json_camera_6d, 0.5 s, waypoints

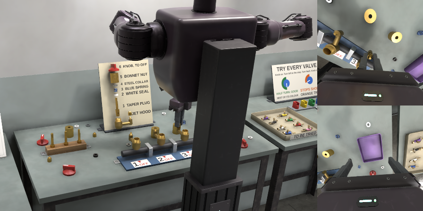R 311 -54 1998, -6 92 39, 94 -9 34, 110. L 86 75 1850, -6 92 40, 55 -30 78, 16. Base. Camera 896, 6 -92 -40
{"right": {"position": [0.311, -0.054, 1.998], "rotation": [-0.344, -0.390, 0.854, 0.937, -0.085, 0.339], "gripper": 0.110}, "left": {"position": [0.086, 0.075, 1.850], "rotation": [-0.836, -0.265, 0.481, 0.546, -0.301, 0.782], "gripper": 0.016}, "base": [0.000, 0.000, 0.000]}

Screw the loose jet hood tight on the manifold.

{"right": {"position": [0.311, -0.055, 1.998], "rotation": [-0.344, -0.391, 0.854, 0.937, -0.085, 0.339], "gripper": 0.110}, "left": {"position": [0.086, 0.075, 1.851], "rotation": [-0.498, -0.371, 0.784, 0.865, -0.147, 0.479], "gripper": 0.027}, "base": [0.000, 0.000, 0.000]}
